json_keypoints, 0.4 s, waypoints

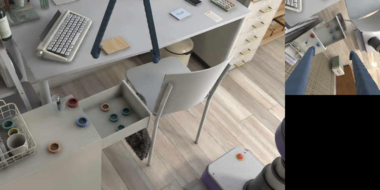R 593 521 210, -36 24 -90, -57 -82 1, 190. Camera -61 994 918, 50 -44 -75, -56 -82 11
{"arm": {"points": [636.1, 492.8, 318.8, 653.2, 607.6, 209.7, 533.8, 435.2, 211.1]}}

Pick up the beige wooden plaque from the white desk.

{"arm": {"points": [742.7, 385.8, 245.4, 775.1, 500.1, 152.4, 623.5, 397.7, 153.7]}}
